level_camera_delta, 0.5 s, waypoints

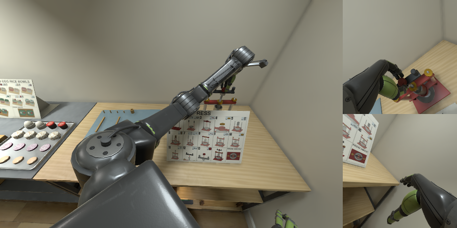R 353 575 27, 46 81 36, 64 -58 50, 96, tips 15 -12 123, 21 106 124, 4 106 125, -13 107 122, -28 104 102. L 306 337 584, 1 100 0, -10 0 -99, 24, tips 19 -28 124, 23 -66 125, 6 -68 125, -10 -42 56, -22 -40 52. Base. Head 51 43. Camera 647, 0 68 74, 100 0 0

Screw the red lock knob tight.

R500500500500500500500t500500500i500500500r500500500 L499500500501490501504t498502500i500498500m500500500r500501504l501502505 B500500500 E499500
